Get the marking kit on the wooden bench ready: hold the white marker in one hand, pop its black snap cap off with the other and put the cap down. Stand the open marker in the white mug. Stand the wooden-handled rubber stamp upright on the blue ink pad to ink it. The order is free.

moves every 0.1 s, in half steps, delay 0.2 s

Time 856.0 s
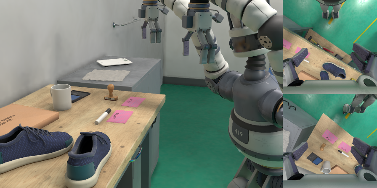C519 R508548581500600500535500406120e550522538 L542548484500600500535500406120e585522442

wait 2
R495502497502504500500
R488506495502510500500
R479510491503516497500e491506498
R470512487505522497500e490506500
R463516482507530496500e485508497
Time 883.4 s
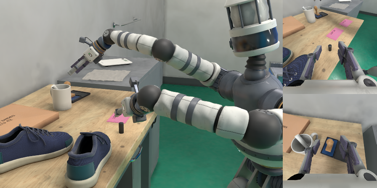C519 R424579581425566507509500600060e521549537 L488591478470550581594500535050e566571404

hold
hold
hold
hold
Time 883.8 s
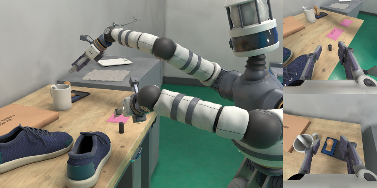C519 R424579581425566507509500600060e521549537 L488591478470550581594500535050e566571404

hold
hold
hold
hold
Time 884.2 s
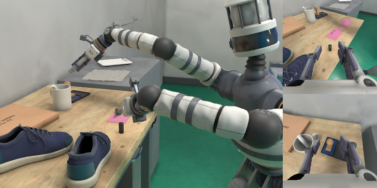C519 R424579581425566507509500600060e521549537 L488591478469550581594500535050e566571404

hold
hold
hold
hold
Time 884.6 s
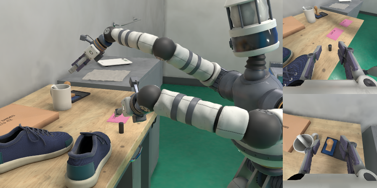C519 R424579581425566507509500600060e521549537 L488591478469550581594500535050e566571404

done
